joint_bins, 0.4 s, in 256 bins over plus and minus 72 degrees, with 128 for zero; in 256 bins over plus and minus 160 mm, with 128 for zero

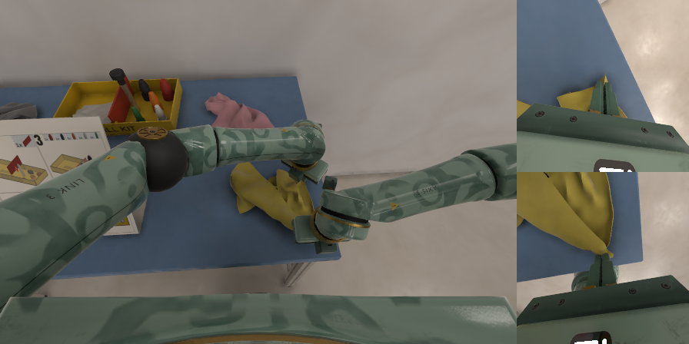R joints 72 37 -112 130 -161 90 74, 277 -122 49, 12 5 -99, 6 -100 -4, 2. L joints 68 -12 -100 54 81 -71 -124, 466 -130 16, 20 -16 -97, -62 -78 0, 2. Torso joints 419. Base. Head 0 57. Camera 110 0 593, 54 0 -84, 0 -100 0

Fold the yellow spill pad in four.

138 130 133 136 139 134 121 0 136 133 133 139 140 112 144 0 128 128 128 128 128 128
